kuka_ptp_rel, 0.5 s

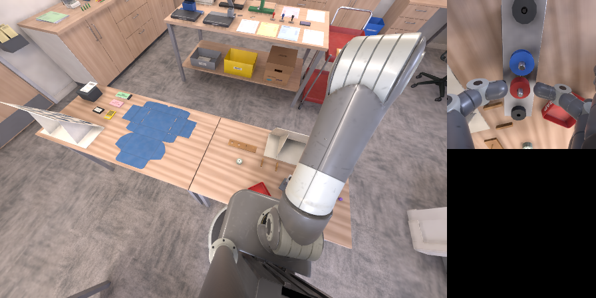R joints -9 35 -39 143 58 27 105, 332 -151 923, -2 1 -100, -94 35 3, 34, tips 0 -31 158, 30 108 170, 0 27 160, -30 111 168. Torso joints 871. Base. Camera 2 177 1721, 45 15 -88, 31 -95 0

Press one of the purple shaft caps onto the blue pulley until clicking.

PTP_REL {A1 -4.40, A2 -3.88, A3 -9.75, A4 -3.30, A5 -17.20, A6 7.76, A7 3.84}
GRIP(30.5)
SET_thumb({thumb_x 0.0, thumb_y 2.8, thumb_z -0.1})
SET_index({index_x 0.0, index_y 8.1, index_z -7.5})
SET_middle({middle_x 0.0, middle_y -2.9, middle_z -0.9})
SET_ring({ring_x 0.0, ring_y 8.0, ring_z -7.2})
